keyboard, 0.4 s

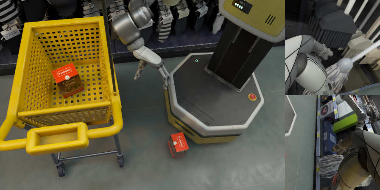R 62 783 512, -3 91 -42, 94 -12 -31, 104, tips 9 -11 133, 25 110 136, 7 112 136, -11 114 131. L 463 832 31, -82 57 -1, -7 -9 99, 104, tips 9 10 133, 25 -112 135, 6 -113 135, -11 -113 131. Camera 1426, 3 87 49, 100 -4 0

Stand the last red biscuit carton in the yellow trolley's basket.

R> d43 f84 s23 i1 q9 j2
